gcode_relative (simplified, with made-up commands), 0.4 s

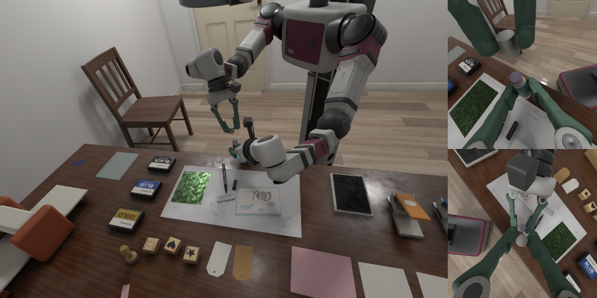R 516 118 935, 5 47 -88, 100 -9 1, 19. L 520 145 855, 0 -82 -58, -100 0 0, 18. Camera 778 627 1347, -30 -69 -66, -86 50 -13

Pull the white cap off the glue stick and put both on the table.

T1 G91 G1 X-10.3 Y10.6 Z-9.0 A0.2 B1.2 C3.1 S0.5
T2 G91 G1 X11.0 Y25.3 Z0.3 A0.9 B0.5 C6.4 S0.0
